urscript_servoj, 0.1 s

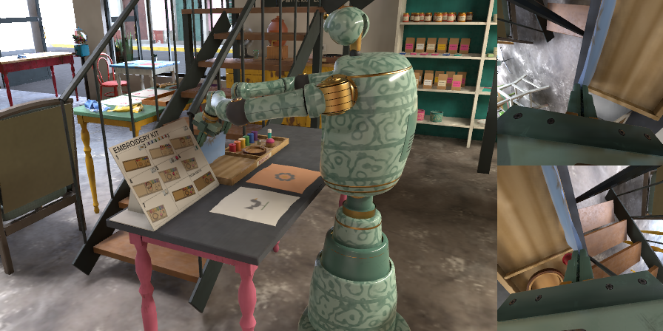R joints 82 18 -82 67 82 -86 -13, 657 -116 982, 43 -1 -90, 90 -1 43, 2. L joints 83 15 -83 65 82 -85 -13, 656 97 981, 43 0 -90, -90 1 -43, 2. Torso joints 370. Base. Camera -316 1553 1520, 43 -84 -35, -89 -45 -2
servoj([1.4355, 0.3142, -1.4300, 1.1692, 1.4249, -1.4967, -0.2234]) # right
rq_move(250) # right
servoj([1.4478, 0.2649, -1.4516, 1.1324, 1.4343, -1.4898, -0.2239]) # left
rq_move(250) # left
set_torso([0.370])
set_base([0.000, 0.000, 0.0000])

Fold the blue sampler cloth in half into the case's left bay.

servoj([1.4363, 0.3153, -1.4308, 1.1717, 1.4240, -1.4995, -0.2201]) # right
rq_move(255) # right
servoj([1.4481, 0.2665, -1.4527, 1.1346, 1.4329, -1.4920, -0.2206]) # left
rq_move(255) # left
